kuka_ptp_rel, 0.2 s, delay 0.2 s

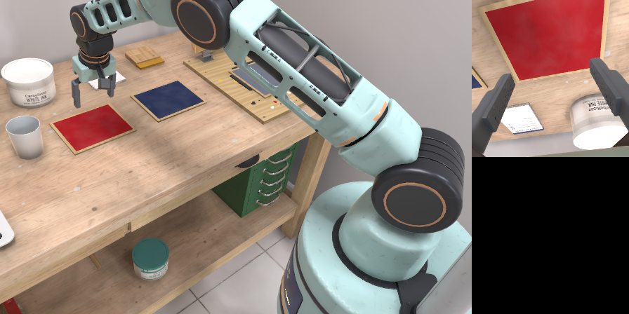R joints 21 60 -19 63 18 47 5, 671 -395 114, 15 -15 -98, 71 70 0, 80. Torso joints 245. Camera 337 471 755, -4 -74 -67, -99 -6 12

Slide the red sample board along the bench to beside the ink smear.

END
